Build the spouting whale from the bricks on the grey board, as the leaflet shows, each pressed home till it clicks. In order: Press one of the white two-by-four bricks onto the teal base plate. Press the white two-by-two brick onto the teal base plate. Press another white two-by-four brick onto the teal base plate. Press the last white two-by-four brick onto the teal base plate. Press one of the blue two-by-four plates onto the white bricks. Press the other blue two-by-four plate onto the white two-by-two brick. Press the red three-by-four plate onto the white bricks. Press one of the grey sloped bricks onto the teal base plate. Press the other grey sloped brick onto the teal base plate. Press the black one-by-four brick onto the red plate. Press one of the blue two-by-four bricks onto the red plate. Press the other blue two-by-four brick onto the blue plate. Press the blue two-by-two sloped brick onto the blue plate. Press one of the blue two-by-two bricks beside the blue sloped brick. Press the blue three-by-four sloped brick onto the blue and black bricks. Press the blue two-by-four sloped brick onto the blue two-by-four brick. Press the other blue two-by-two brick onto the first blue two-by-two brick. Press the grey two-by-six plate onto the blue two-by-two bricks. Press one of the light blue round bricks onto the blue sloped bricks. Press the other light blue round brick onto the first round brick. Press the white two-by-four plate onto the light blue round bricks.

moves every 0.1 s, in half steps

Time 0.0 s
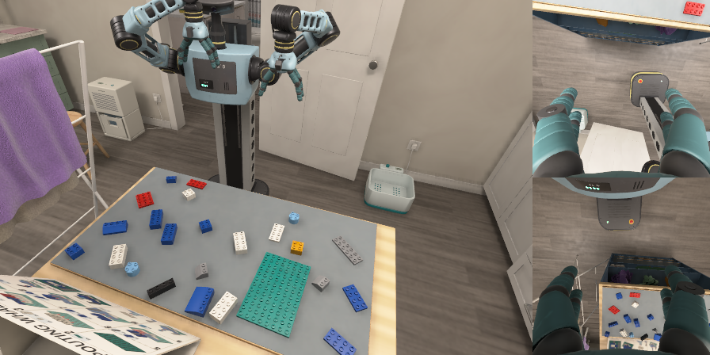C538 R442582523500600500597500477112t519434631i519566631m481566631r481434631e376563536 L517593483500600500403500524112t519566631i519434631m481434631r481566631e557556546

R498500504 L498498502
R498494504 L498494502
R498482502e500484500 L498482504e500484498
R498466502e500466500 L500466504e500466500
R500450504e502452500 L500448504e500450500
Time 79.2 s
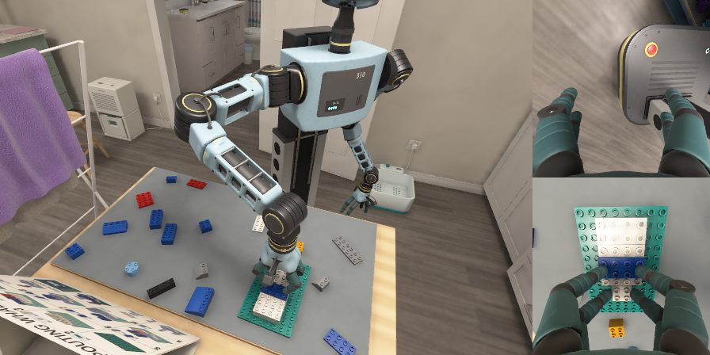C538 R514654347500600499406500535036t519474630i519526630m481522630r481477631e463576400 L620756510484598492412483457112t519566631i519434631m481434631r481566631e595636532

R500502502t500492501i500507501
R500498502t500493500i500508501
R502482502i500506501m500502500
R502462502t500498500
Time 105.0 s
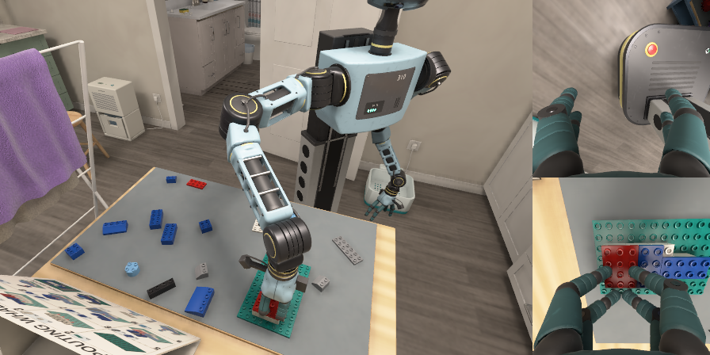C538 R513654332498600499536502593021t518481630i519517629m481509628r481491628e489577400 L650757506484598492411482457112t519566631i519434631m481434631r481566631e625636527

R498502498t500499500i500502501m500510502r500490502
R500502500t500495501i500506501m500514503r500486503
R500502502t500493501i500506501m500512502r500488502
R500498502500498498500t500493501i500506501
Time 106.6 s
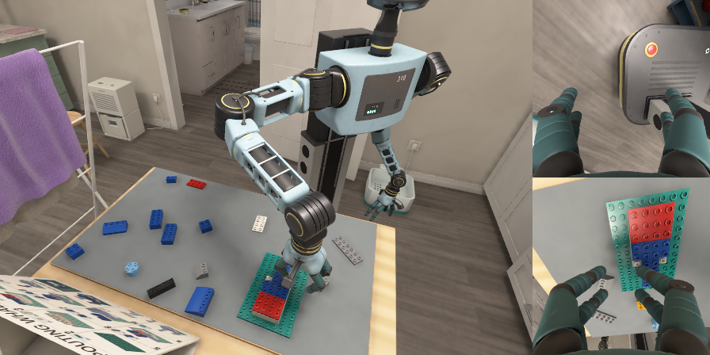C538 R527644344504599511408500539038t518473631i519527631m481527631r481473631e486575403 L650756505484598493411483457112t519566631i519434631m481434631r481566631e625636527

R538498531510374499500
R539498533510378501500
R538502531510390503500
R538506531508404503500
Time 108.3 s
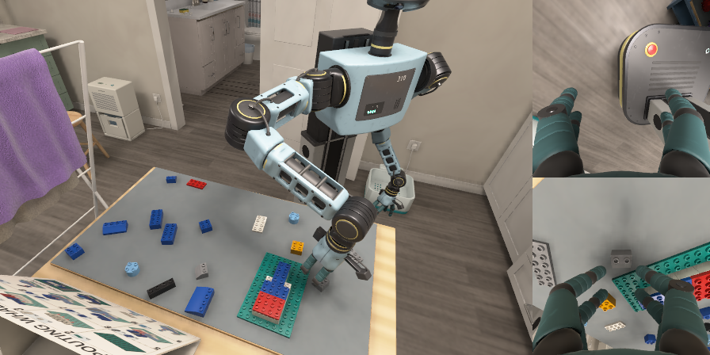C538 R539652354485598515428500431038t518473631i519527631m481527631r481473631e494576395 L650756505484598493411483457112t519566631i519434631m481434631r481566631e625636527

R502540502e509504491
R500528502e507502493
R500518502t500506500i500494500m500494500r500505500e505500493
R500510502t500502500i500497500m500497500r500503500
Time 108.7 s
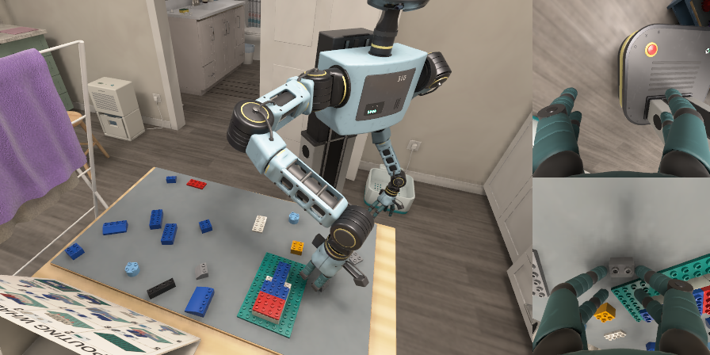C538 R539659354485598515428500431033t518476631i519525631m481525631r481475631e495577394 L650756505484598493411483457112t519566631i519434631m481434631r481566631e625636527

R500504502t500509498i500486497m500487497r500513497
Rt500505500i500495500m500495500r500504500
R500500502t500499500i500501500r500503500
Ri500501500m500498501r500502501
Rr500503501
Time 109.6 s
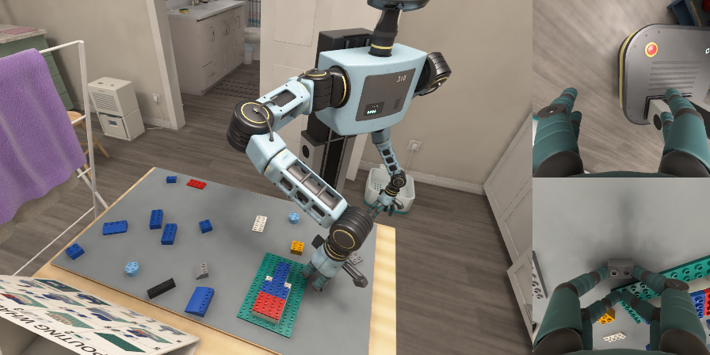C538 R539659354485598515428500431026t518478630i519521631m481506627r481493627e495577394 L650756505484598493411483457112t519566631i519434631m481434631r481566631e625636527

Rt500522492i500468484m500484491r500516491
Rt500521492
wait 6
R500496502
R500490502
R500476502500502500500
R500460500500508500500
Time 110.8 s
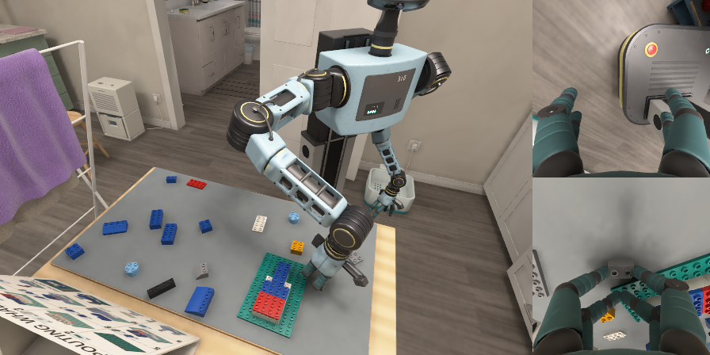C538 R539658354486598515428500431025t518479630i519521631m481505626r481494626e495577394 L650756505484598493411483457112t519566631i519434631m481434631r481566631e625636527

R493446491500536500500
R486442482500570500500
R481452476500598500500
R481464474500614500500
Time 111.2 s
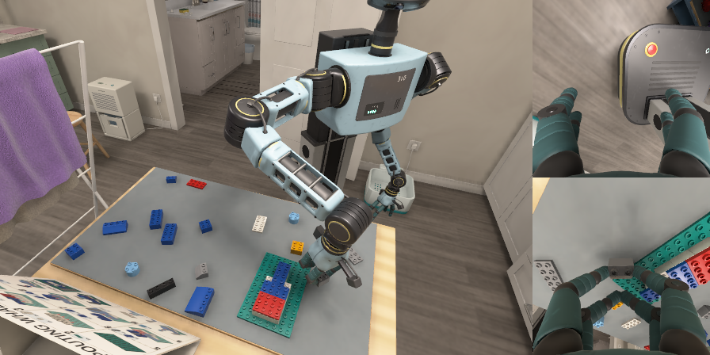C538 R537649351492598519409500459025t518479630i519521631m481505626r481494626e493575396 L650756505484598493411483457112t519566631i519434631m481434631r481566631e625636527

R481476476500620500500
R481482478500622500500
R481486480500622500500e484496520
R484488482500622500500
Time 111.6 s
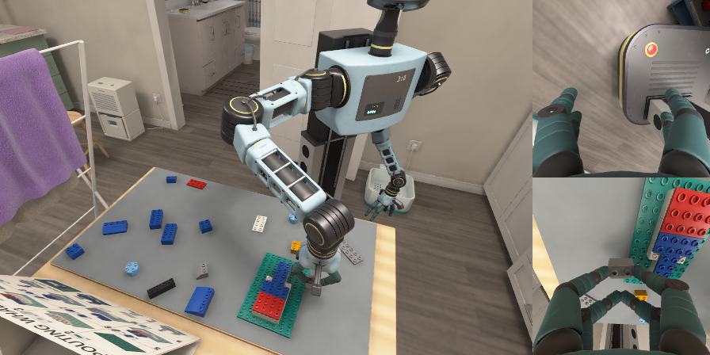C538 R534646347506598520405500530025t518479630i519521631m481505626r481494626e490576399 L650756505484598493411483457112t519566631i519434631m481434631r481566631e625636527

R484490482500620502500
R484492482500620502500
R484494482500620500500
R484496482500622500500
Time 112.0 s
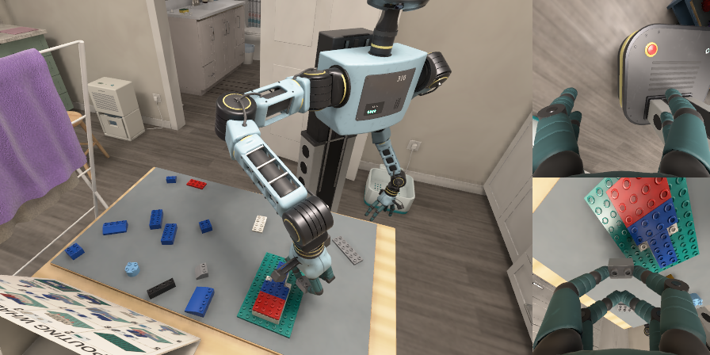C538 R531644343517598511448499586025t518479630i519521631m481505626r481494626e486576403 L650756505484598493411483457112t519566631i519434631m481434631r481566631e625636527

R484498482500618500500
R483502480500612500500
R485516480500598500500
R486528482498580500500
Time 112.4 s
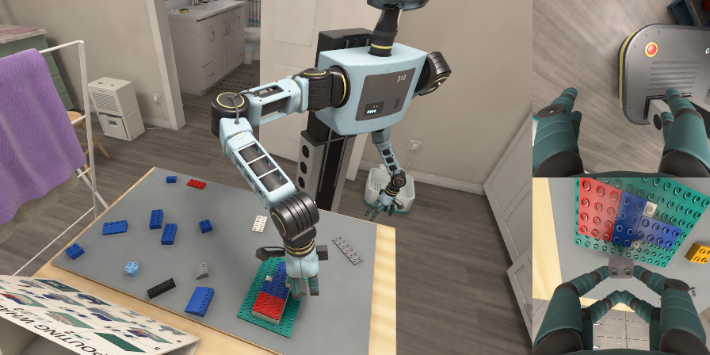C538 R528645339521598498513499599025t518479630i519521631m481505626r481494626e483577407 L650756505484598493411483457112t519566631i519434631m481434631r481566631e625636527

R490542487498552500500
R495550495
R498544500
R500532502500502500500
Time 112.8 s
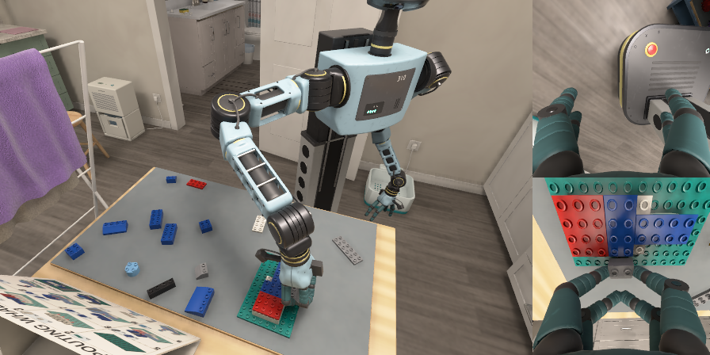C538 R527653337519598493535500594025t518479630i519521631m481505626r481494626e483578406 L650756505484598493411483457112t519566631i519434631m481434631r481566631e625636527

R500516502
hold
R502502502
hold
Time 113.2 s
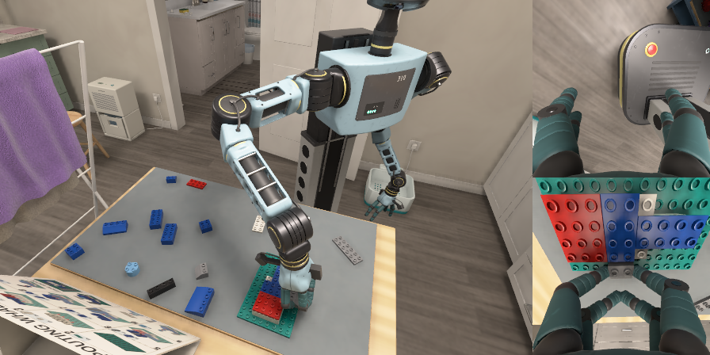C538 R527656337520598493536499593025t518479630i519521631m481505626r481494626e483578406 L650756505484598493411483457112t519566631i519434631m481434631r481566631e625636527

hold
hold
R499500504
R497502504
R495504505
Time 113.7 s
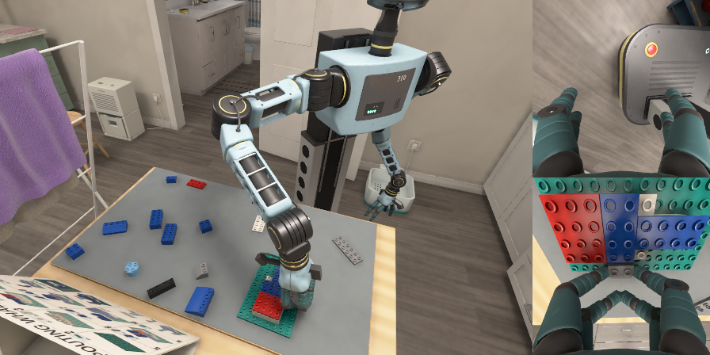C538 R527656337520598493536500593025t518479630i519521631m481505626r481494626e483578406 L650756505484598493411483457112t519566631i519434631m481434631r481566631e625636527

R496504502
R498504502
R500504502
R500504502
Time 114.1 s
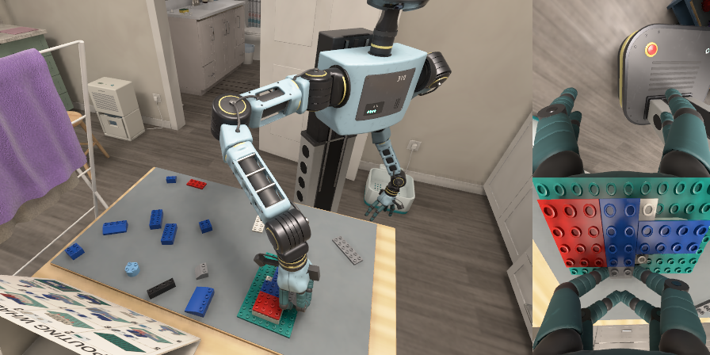C538 R526657337520598493536499593025t518479630i519521631m481505626r481494626e483578406 L650756505484598493411483457112t519566631i519434631m481434631r481566631e625636527

R500506502
R500512502
R502518502
R502520502
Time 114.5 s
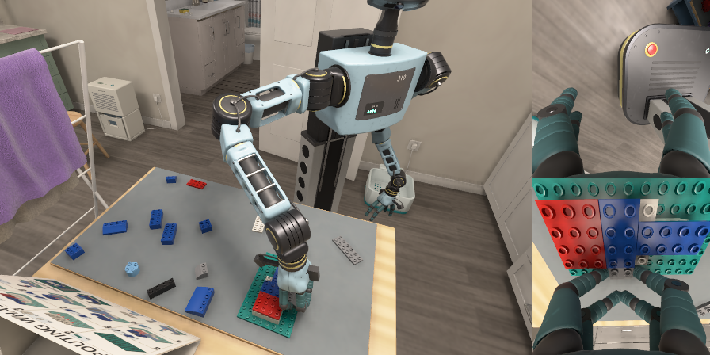C538 R526658338519598493536500593025t518479630i519520631m481505626r481494626e483579406 L650756505484598493411483457112t519566631i519434631m481434631r481566631e625636527

R502520502
hold
hold
hold
R500508500t500511497i500483494m500492496r500508496
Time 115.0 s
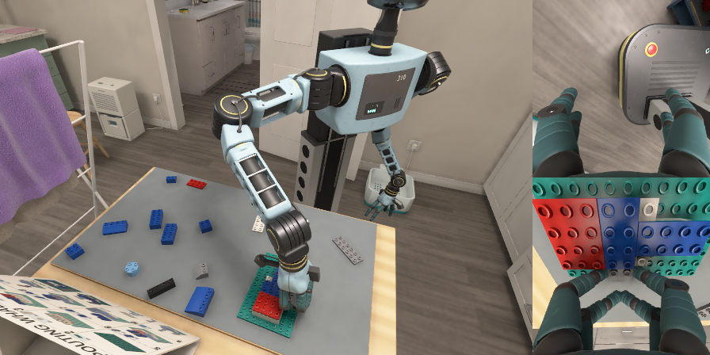C538 R526658338519598493536500593025t518479630i519520630m481505626r481494626e484579406 L650756505484598492411482457112t519566631i519434631m481434631r481566631e625636527

R500502500t500501500i500500501m500501500r500501500
Rt500498500i500502500m500502500r500498500
R500502502t500496500i500504500m500504500r500496500
Rt500496500i500504500m500503500r500496500
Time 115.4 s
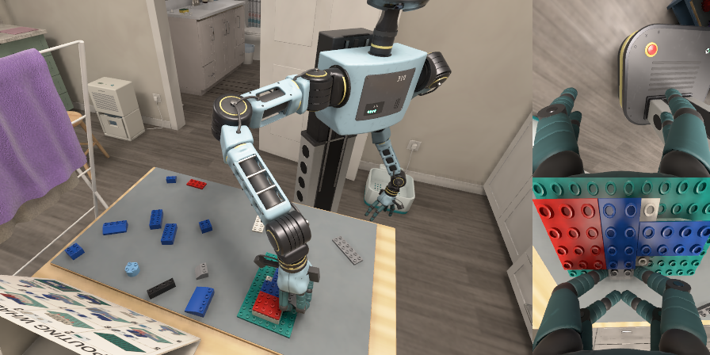C538 R526658338519598493536500593030t518477630i519523630m481508627r481492627e484579406 L650756505484598493411483457112t519566631i519434631m481434631r481566631e625636527

R500498502t500496500i500503500m500503500
R500480502i500503500r500498500
R496460502500504500500t500496500i500504500m500507501r500493501
R473436511500522502500t500499501i500502501m500512503r500489503
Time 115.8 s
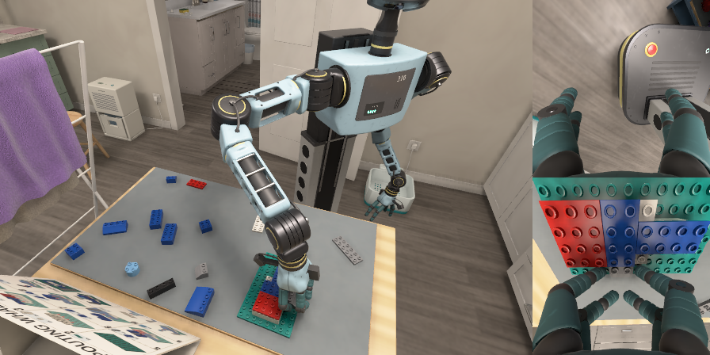C538 R526656337519598493536500593037t518472630i519526630m481511627r481488627e483578407 L650756505484598493411483457112t519566631i519434631m481434631r481566631e625636527

R444426521502546504500t500501501m500513504r500488504
R413440531505580505500m500511503r500490503
R394464536507606507500t500501500e461516574 Le498500500
R390484536509622507500m500504501r500496501
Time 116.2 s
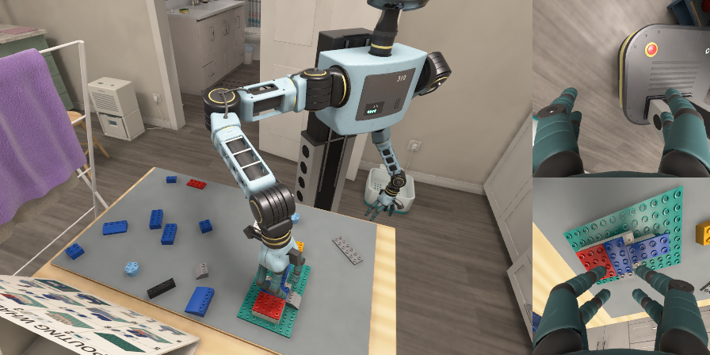C538 R513645342513598488569500572038t518473631i519527631m481524630r481476631e476578417 L650756505484598493411483457112t519566631i519434631m481434631r481566631e625636527

R397494533509630505500
R403498533511632505500
R405496530512632502500m500501500r500499500
R405496530512632500500e491504527
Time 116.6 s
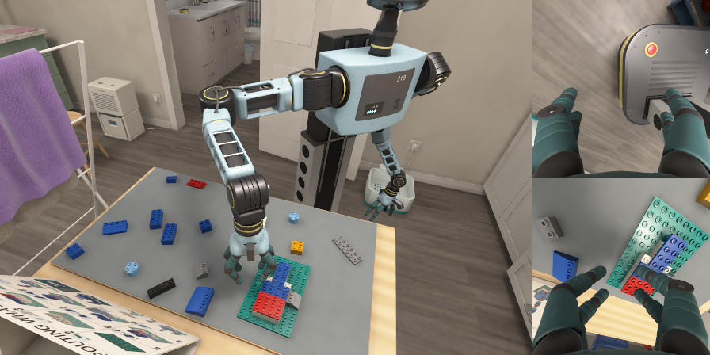C538 R495645347501599489600499503038t518473631i519527631m481526631r481474631e473581426 L650756505484598493411483457112t519566631i519434631m481434631r481566631e625636527

R403496529512630498500e494508519
R401498529512628496500e495512523
R399498531510624497500
R401500531507612495500
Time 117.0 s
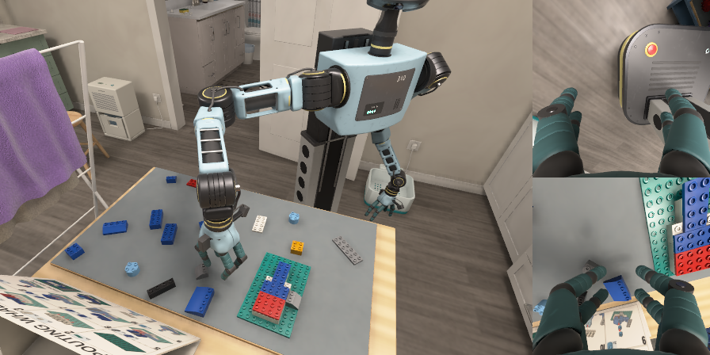C538 R478644352498600496574499432038t518473631i519527631m481527631r481473631e472582430 L650756505484598493411483457112t519566631i519434631m481434631r481566631e625636527

R407504530505598495500
R421516526503574496500
R438528520502552498500
R461530513502530500500
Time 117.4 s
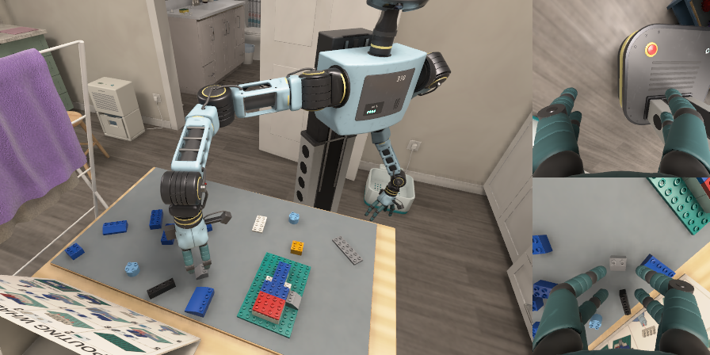C538 R463647356500600500533500405038t518473631i519527631m481527631r481473631e471582432 L650756505484598493411483457112t519566631i519434631m481434631r481566631e625636527

R481528507
R494516503
R500508502
R502502502
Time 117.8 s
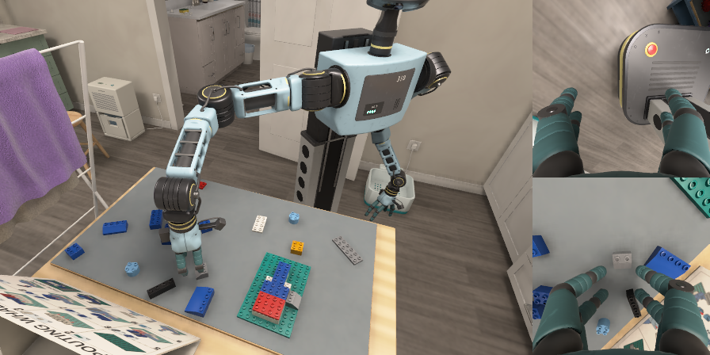C538 R460650357500600501527500404038t518473631i519527631m481527631r481473631e471582432 L650756505484598493411483457112t519566631i519434631m481434631r481566631e625636527

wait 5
R502498500
hold
hold
R504508499498498500500
R506516497498496500500
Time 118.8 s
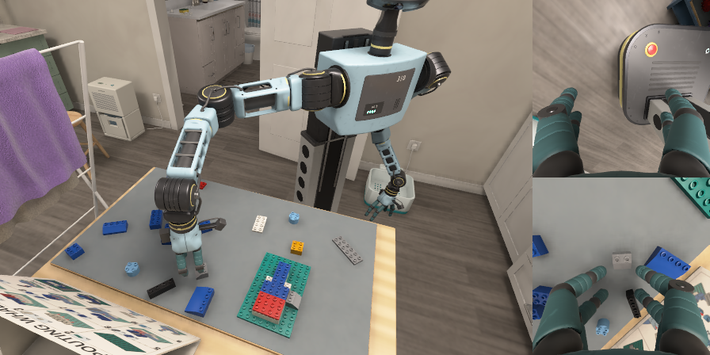C538 R460651357500600500527500404038t518473631i519527631m481527631r481473631e471582431 L650756505484598493411483457112t519566631i519434631m481434631r481566631e625636527

R506522497498494500500
R504524498500494500500
R504528499
R502530500e503506494
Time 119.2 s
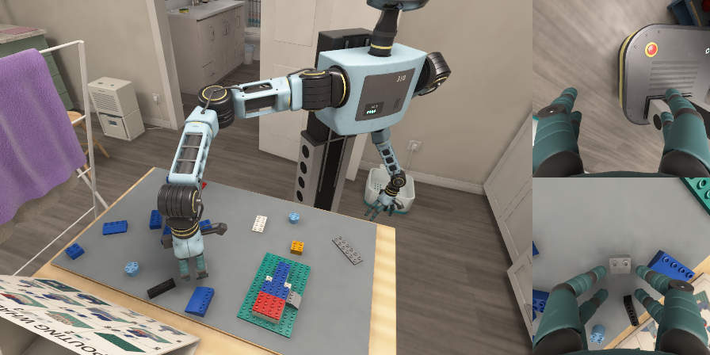C538 R461655356500600500530500405038t518473631i519527631m481527631r481473631e472582430 L650756505484598493411483457112t519566631i519434631m481434631r481566631e625636527

R502528502
R502522502t500506500i500494500m500494500r500506500
R502514502t500502499i500496499m500497499r500504499
Rt500509498i500486496m500486496r500514496
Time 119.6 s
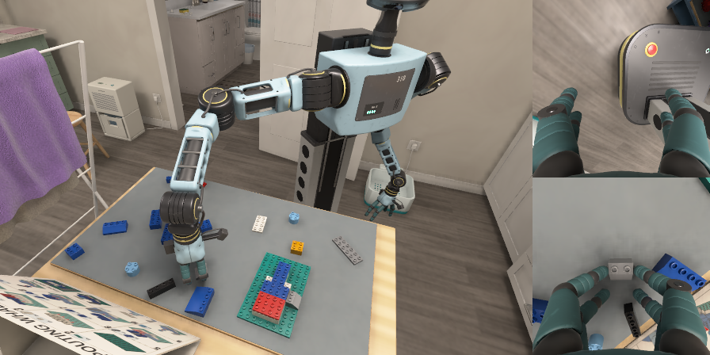C538 R461660357500600500530500405031t518476631i519524631m481524631r481476631e472583429 L650756505484598493411483457112t519566631i519434631m481434631r481566631e625636527

Rt500504500i500495500m500496500r500505500
R500500502t500498501i500501501m500498501
Rm500499502r500501502
Rt500503500i500495499m500498500r500503500
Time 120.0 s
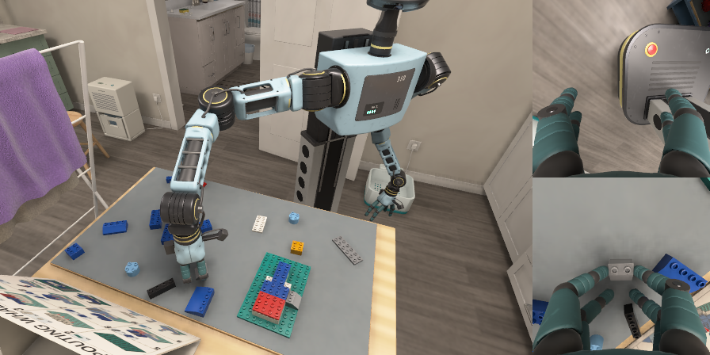C538 R461660357500600500530500405031t518476631i519523631m481519631r481482631e472583429 L650756505484598493411483457112t519566631i519434631m481434631r481566631e625636527

Rt500513496i500482493m500485494r500515494
Rt500520492i500471487m500475487r500525487
Rt500521491i500468484m500475486r500525486
Rt500521491i500467484m500483490r500517490
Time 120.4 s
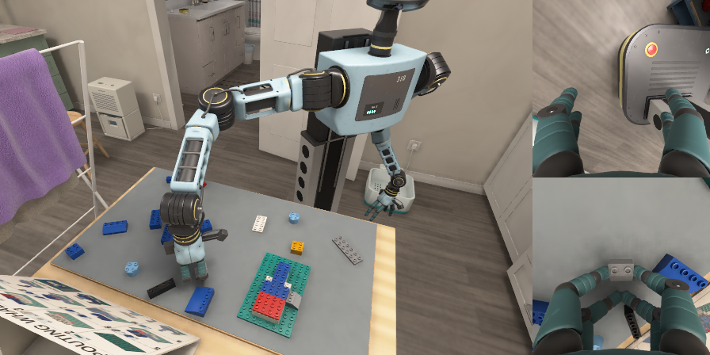C538 R461660357500600500530500405025t518479630i519521631m481506626r481495626e472583429 L650756505484598493411483457112t519566631i519434631m481434631r481566631e625636527

R502496500t500521492m500484492r500516491
R502490500
R502472500
R504454501500494500500
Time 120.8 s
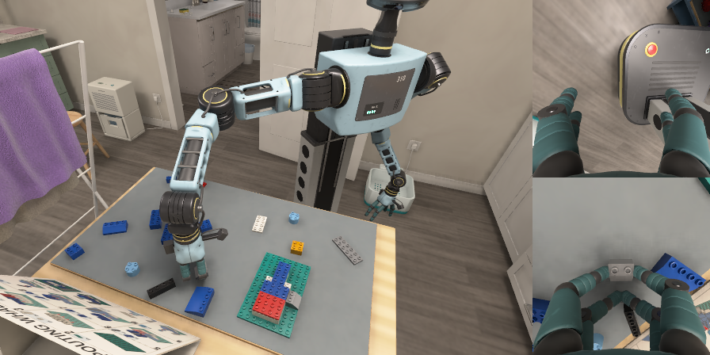C538 R461659356500600500530500405025t518480630i519521631m481506626r481495626e472583429 L650756505484598493411483457112t519566631i519434631m481434631r481566631e625636527

R514440498500464500500
R526438497500432500500
R531452494500400500500e500500502
R535468493500384500500e500500502
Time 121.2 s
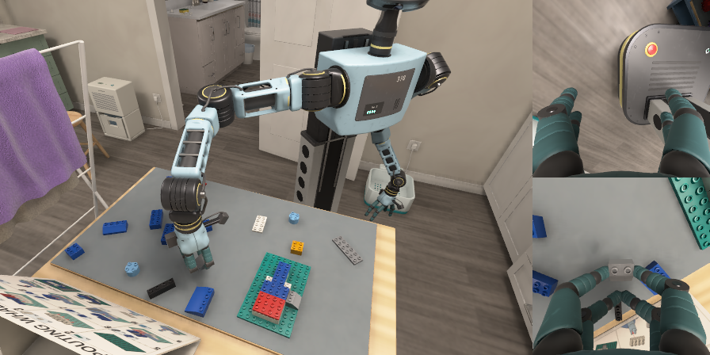C538 R464649356500600500559499420025t518480630i519521631m481506626r481495626e471582431 L650756505484598493411483457112t519566631i519434631m481434631r481566631e625636527

R533482492500374500500e501502496
R531488494500372500500e501500494
R530490494500370500500e501500494
R530492494500372500500e501496496
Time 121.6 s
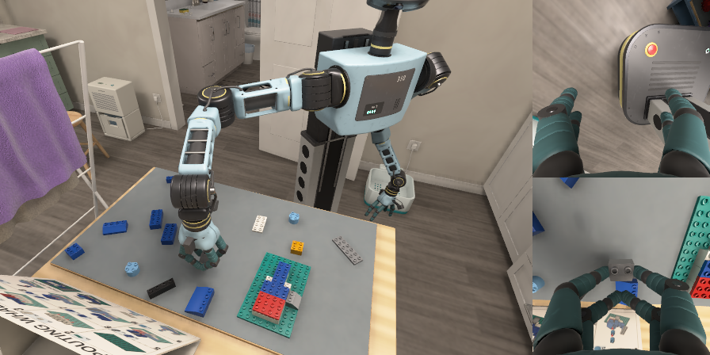C538 R469646355501600500598499483025t518480630i519521631m481506626r481495626e471582431 L650756505484598493411483457112t519566631i519434631m481434631r481566631e625636527

R528494494500372500500e501494494
R526496495500372500500e503498490
R526496497500370500500e503500490
R526496497500370500500e501498496
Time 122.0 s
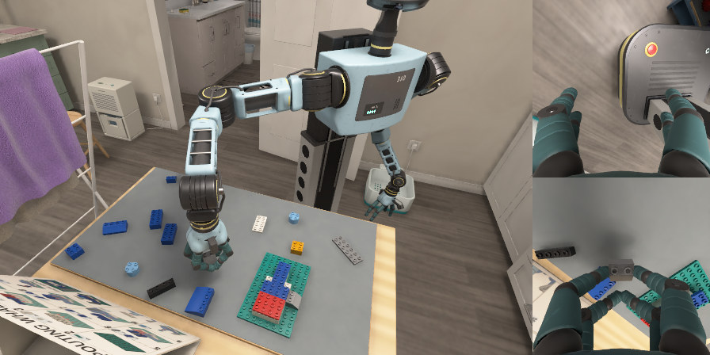C538 R473646354501600500588499548025t518480630i519521631m481506626r481495626e472582429 L650756505484598493411483457112t519566631i519434631m481434631r481566631e625636527

R526496497500372500500e501496496
R524498497500372500500e501496494
R524496495500372500500e503498492
R524496495500370500500e503498490
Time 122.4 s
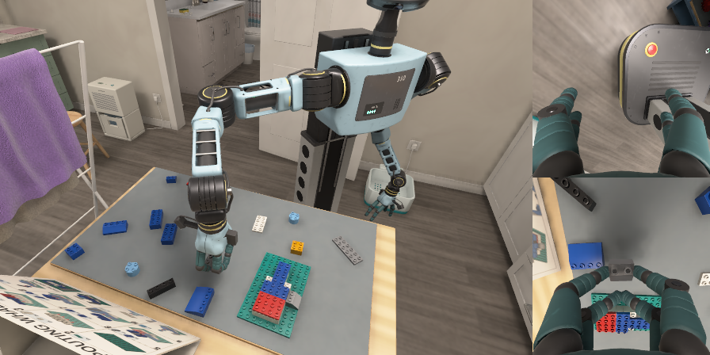C538 R477646353501600500529499596025t518480630i519521631m481506626r481495626e472581428 L650756505484598493411483457112t519566631i519434631m481434631r481566631e625636527

R524496495498370500500e501498496
R524496497498370500500e501498494
R524496497500372500500e501496496
R524498497500372500500e503498492
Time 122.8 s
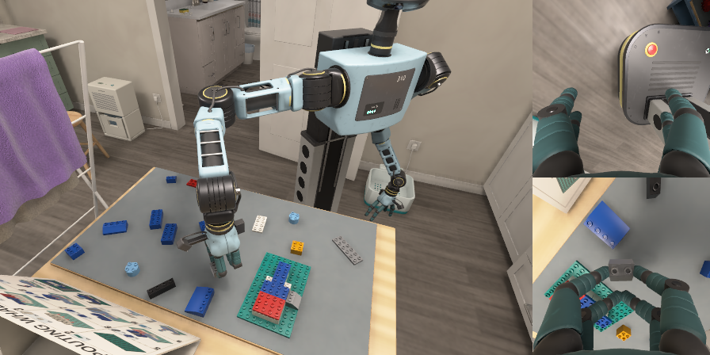C538 R482645352500600500446500584025t518480630i519521631m481506626r481495626e472581427 L650756505484598493411483457112t519566631i519434631m481434631r481566631e625636527

R526498495500372500500e503496490
R526498495500372500500e503498492
R526498495500370500500e503500494
R528498494500370500500
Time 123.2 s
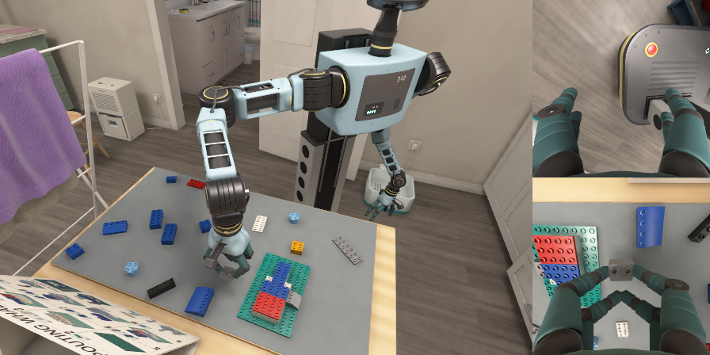C538 R486645351500600500403499522025t518480630i519521631m481506626r481495626e473581425 L650756505484598493411483457112t519566631i519434631m481434631r481566631e625636527

R528498494500370500500
R530500496500372500500
R530502496500374498500
R532506496500378498500
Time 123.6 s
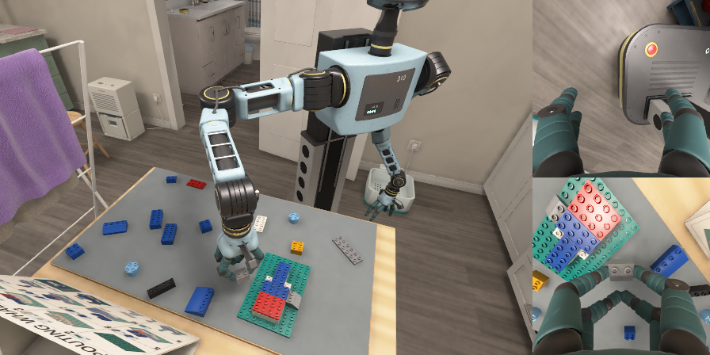C538 R491645350500600500415500448025t518480630i519521631m481506626r481495626e474580423 L650756505484598493411483457112t519566631i519434631m481434631r481566631e625636527

R531512494500388500500
R531520494500404500500
R524538497500434500500
R514552498500462500500
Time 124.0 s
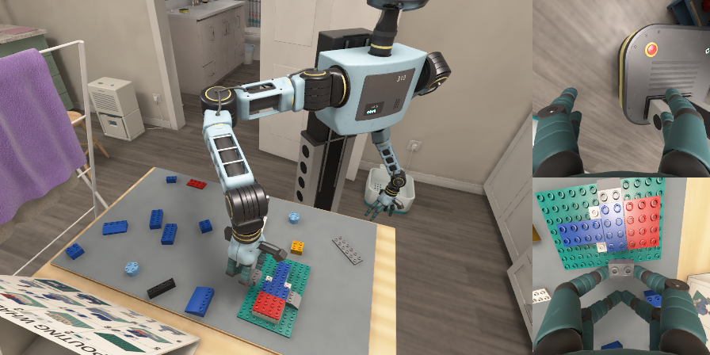C538 R496649349500600500458500409025t518480630i519521631m481506626r481495626e475579421 L650756505484598493411483457112t519566631i519434631m481434631r481566631e625636527

R506548501
R502536502
R502518502
R500510502
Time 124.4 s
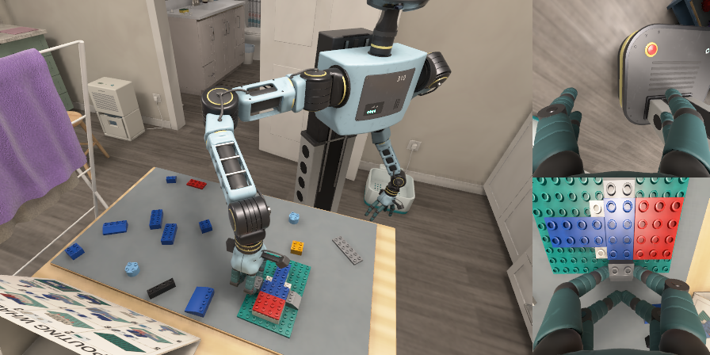C538 R496656348500600500465500407025t518480630i519521631m481506626r481495626e476579419 L650756505484598493411483457112t519566631i519434631m481434631r481566631e625636527

hold
hold
hold
R504502501
R506504501
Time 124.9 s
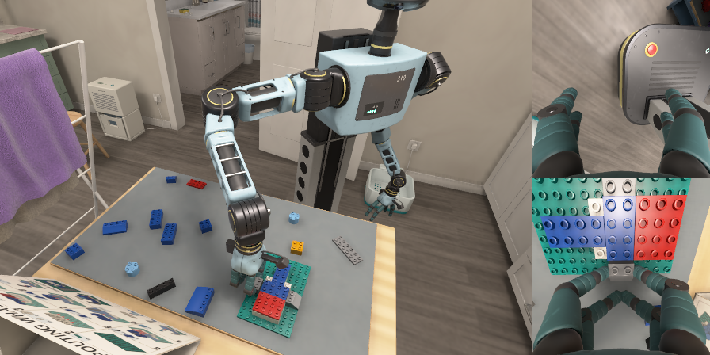C538 R496657349500600500464500407025t518480630i519521631m481506626r481495626e476579419 L650756505484598493411483457112t519566631i519434631m481434631r481566631e625636527

R506506501
R506504499
R504504499
R504504499
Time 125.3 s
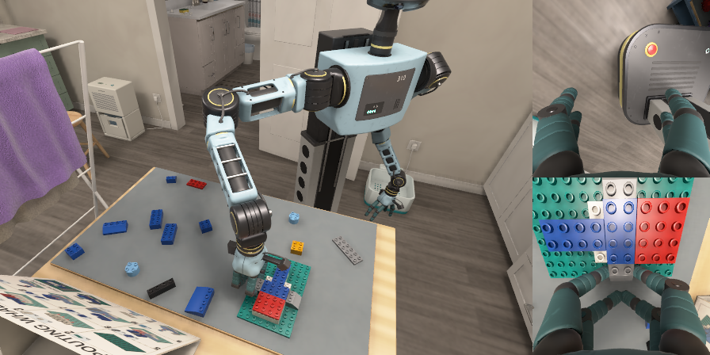C538 R497658348500600500464500407025t518480630i519521631m481506626r481495626e476579418 L650756505484598493411483457112t519566631i519434631m481434631r481566631e625636527

R502506502
R502508502
R500514502
R500520502
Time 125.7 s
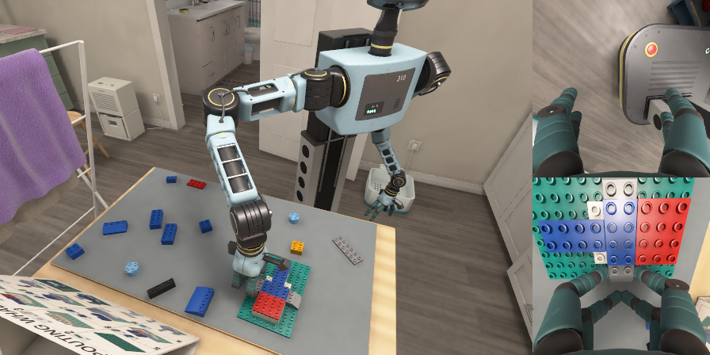C538 R497658348500600499464500407025t518480630i519521631m481506626r481495626e476579418 L650756505484598493411483457112t519566631i519434631m481434631r481566631e625636527

R500522500
hold
R500518500
hold
R500518500
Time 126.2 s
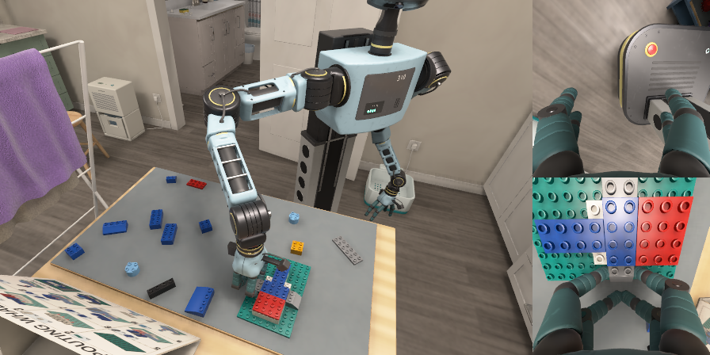C538 R497659348501600498464499407025t518480630i519521630m481506626r481495626e476579418 L650756505484598492411482457112t519566631i519434631m481434631r481566631e625636527

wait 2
R500508500
R500500500t500516494i500475489m500488493r500513493
R500498500t500505499i500491498m500496498r500504498
R502498500t500499500i500501500m500501500r500499500
